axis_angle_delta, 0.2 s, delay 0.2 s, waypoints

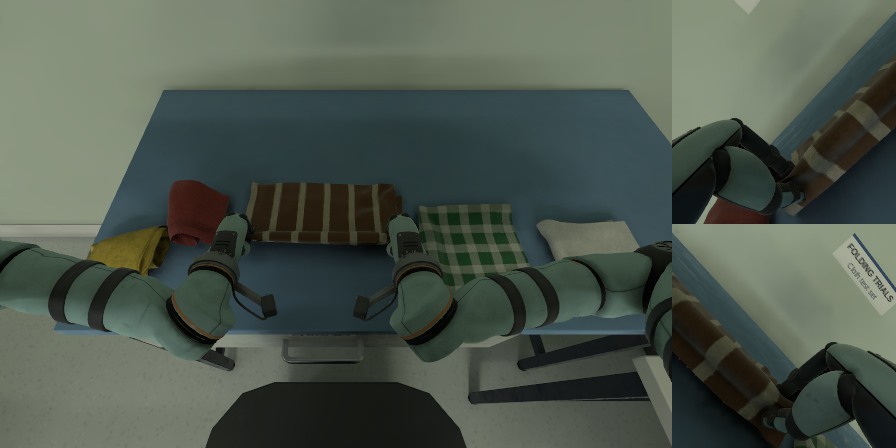R 426 -97 831, 50 -1 -87, 87 0 50, 0, tips 11 28 105, 18 40 105, 4 41 106. L 429 152 830, 50 -1 -86, -86 0 -50, 0, tips 11 -29 105, 18 -39 105, 2 -40 106. Base. Head 0 48. Camera 165 0 1298, 52 0 -86, 0 -100 0

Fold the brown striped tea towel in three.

right position: 0.1 -0.2 -0.1; thumb: 0.5 3.2 -1.5; index: -0.3 -2.0 -1.1; middle: 0.0 -1.1 -0.7
left position: 0.0 0.0 0.0; rotation: 0.57 0.81 0.12 0.1; thumb: 0.5 -3.2 -1.6; index: -0.3 1.9 -1.1; middle: 0.2 1.1 -0.7
base: 0.0 0.1 0.0
head: 0.0 -0.1
